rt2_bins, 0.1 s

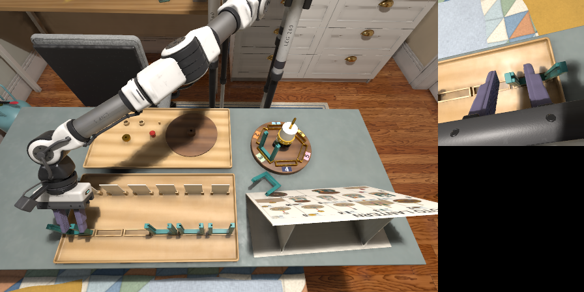R 978 -306 904, 59 15 -79, 25 -97 1, 34. Base. Camera 995 74 1509, -50 -10 -86, -24 97 2

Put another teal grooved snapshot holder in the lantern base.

0 128 128 128 128 128 128 175 128 128 128
